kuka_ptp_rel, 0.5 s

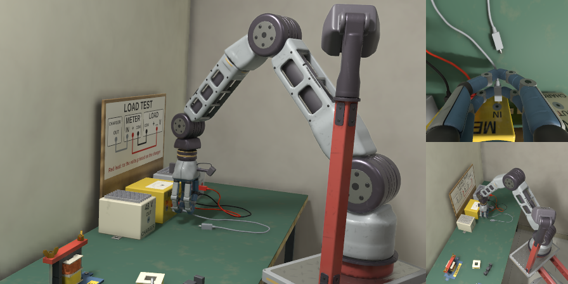R joints -14 35 105 0 41 -111, 828 134 52, -1 0 -100, -57 82 0, 0, tips 18 -3 146, 18 5 147, -18 13 146, -18 -10 146. Torso joints 357. Base. Camera -388 990 492, 78 -61 -16, -61 -79 6

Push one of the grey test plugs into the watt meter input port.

PTP_REL {A1 -0.93, A2 3.08, A3 -6.07, A4 -1.54, A5 6.97, A6 3.56}
